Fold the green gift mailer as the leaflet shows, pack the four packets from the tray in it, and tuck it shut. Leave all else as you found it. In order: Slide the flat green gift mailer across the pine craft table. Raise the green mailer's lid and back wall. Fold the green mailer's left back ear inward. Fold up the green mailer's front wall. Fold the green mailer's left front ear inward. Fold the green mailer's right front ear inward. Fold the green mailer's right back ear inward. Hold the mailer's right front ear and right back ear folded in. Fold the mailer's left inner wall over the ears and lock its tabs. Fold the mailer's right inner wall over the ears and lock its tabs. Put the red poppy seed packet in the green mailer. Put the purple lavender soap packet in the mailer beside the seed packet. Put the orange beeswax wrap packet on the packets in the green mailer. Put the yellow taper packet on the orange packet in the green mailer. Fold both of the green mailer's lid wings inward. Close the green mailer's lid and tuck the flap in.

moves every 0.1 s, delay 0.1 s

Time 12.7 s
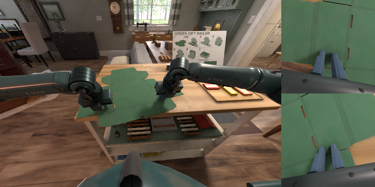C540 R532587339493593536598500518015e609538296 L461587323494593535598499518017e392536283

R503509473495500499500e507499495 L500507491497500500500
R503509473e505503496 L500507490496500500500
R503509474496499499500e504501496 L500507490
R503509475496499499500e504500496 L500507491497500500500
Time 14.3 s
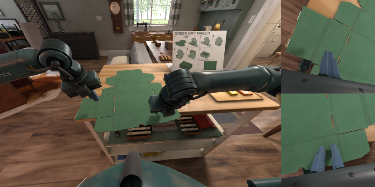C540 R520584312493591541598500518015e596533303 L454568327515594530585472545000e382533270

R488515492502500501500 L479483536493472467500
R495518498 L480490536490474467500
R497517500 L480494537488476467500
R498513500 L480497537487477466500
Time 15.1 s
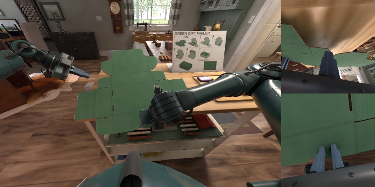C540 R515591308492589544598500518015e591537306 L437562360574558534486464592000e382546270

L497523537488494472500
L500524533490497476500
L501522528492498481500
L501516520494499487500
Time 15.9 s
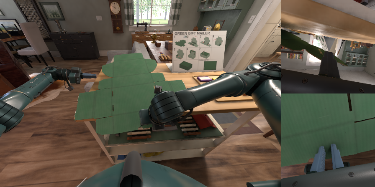C540 R515591308492590544598500518016e591537306 L435573379592523532468496595000e400557288

L510502503500500497500
L521503506501500494500
L527503508501501496500
L528501508501501498500
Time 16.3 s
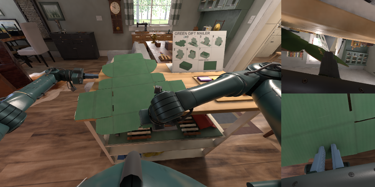C540 R515591308492590544598500518015e591537306 L441574381593519532468497595000e403559289

L529500508500501499500
L528501508
L526501508
R500501500499500500510 L523501507
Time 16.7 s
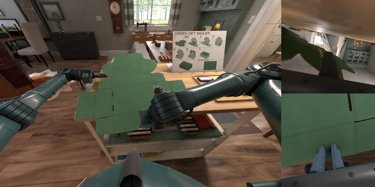C540 R515591308492590544598500518015e591537306 L454574384594517531469497595000e408560293

R499492500500500500500 L513500504
R499482503503501500526 L505500502
R494478509507502501500
R488479516510501502540
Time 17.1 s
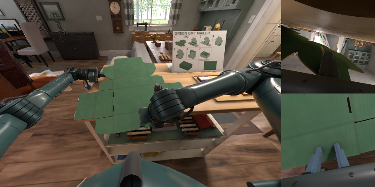C540 R514586309492588547599500517039e589533306 L459574386593518531469497595000e410560293

R480483528516500503539
R475487536520500504540
R476495534518500503539
R482502528513500502500
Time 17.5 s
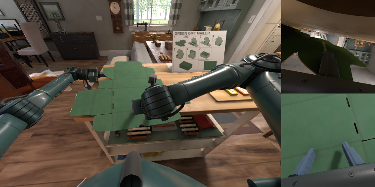C540 R505580321489574566599500516075e581531309 L459574386593517531469497595000e410560293

R489510519508500501500
R495517512504500501500
R498520508 L500500500500501500500
R499520507 L500500500
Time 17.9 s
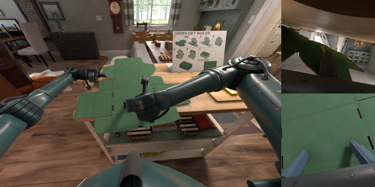C540 R500585329488566574599500516100e579535310 L458575386594518530470497595000e410560294

R500516504
hold
hold
hold
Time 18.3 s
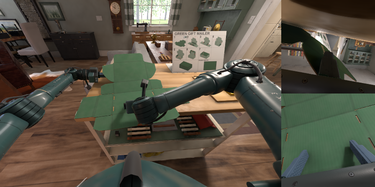C540 R500586331488565575599500516100e578536310 L458575386594517530470497595000e410560294

L503488493500501499500
L506476485499502499500e476494487
L507469477499505500500e474488486
L508466471498507502500
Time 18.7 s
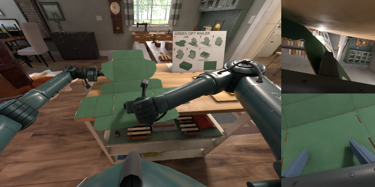C540 R500587331488565575599500516100e578536310 L460568381594517528472498596000e403558290

L508469466498507503500
L508474462498507504500
L508481458497505505500
L509487456498503507500
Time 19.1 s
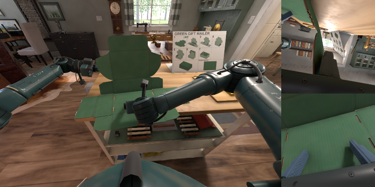C540 R500587331487564575599500516100e578536310 L463555365596523518482499598000e391553281

L509494454498502508500
L509500453498501508500
L508508454498501507500
L508513456499501505500
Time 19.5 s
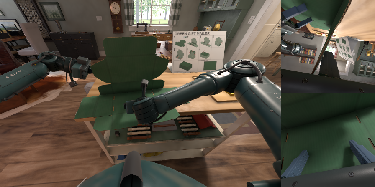C540 R500587331487564575599500516100e578536310 L467553345592534517482500598000e381549269

L507517462e486497475
L506517471
L503510485
L501503497
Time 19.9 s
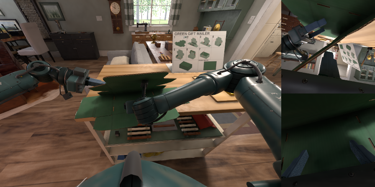C540 R500587331487565575599500516100e578536310 L469560330591537516483499599000e376548260

L498494513
L496487526
L493484539500500498500
L492486548500500496500
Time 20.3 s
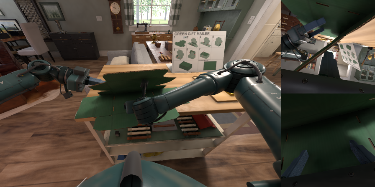C540 R500587331487565575599500516100e578536310 L467555340592536516483500599000e380548267

L491493552501500493500
L490502552501500493500
L488516545
L486528533500499503500
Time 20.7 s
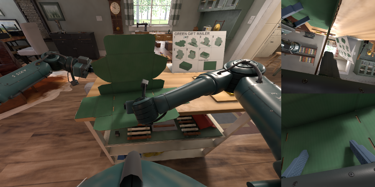C540 R500587331488565575599500516100e578536310 L464554359595528515484500599000e390552281

L483538518499499510500
L482542506497500515500e502495502
L483542501497500515500
L485537498498499514500
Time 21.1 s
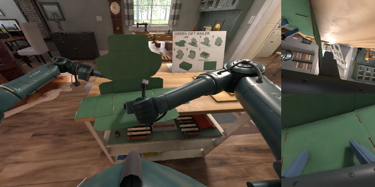C540 R500587331487565575599500516100e578536310 L457570365589543515484500599000e393552284

L488528490498499512500
L494516481498500510500
L502502473498500507500
L513495468498500506500
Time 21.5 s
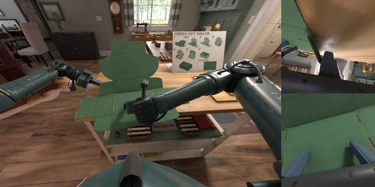C540 R500587331487565575599500516100e578537310 L453579358580558514483500599000e388550278

L523490473500500504500
L531492480501499503500
L536497493503496502500
L536502504505493501500e505496507
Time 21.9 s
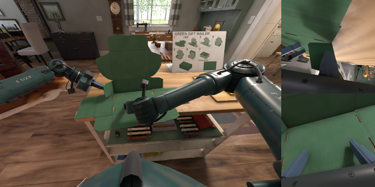C540 R500587331487565575599500516100e578536310 L463576349577562516481498598000e385547275

L532508513506492500500e509497512
L526512516506492500500
L514509512504495501500
L505503505
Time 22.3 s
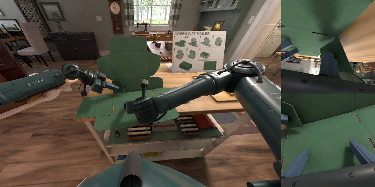C540 R500586331487565575599500516100e578536310 L476579353573561531470489595000e388546279

hold
hold
hold
hold
L499503502
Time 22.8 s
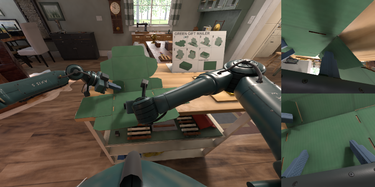C540 R500586331487565575599500516100e578536310 L476579354573561531470488595000e388546279

hold
L500503502
L500502502
hold
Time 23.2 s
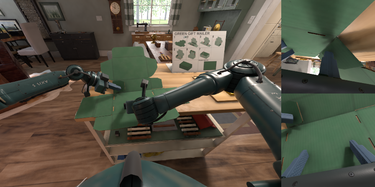C540 R500586331487565575599500516100e578536310 L476580354573561531470489595000e388547279

hold
hold
L497491493497502504500
L493481483494506509500
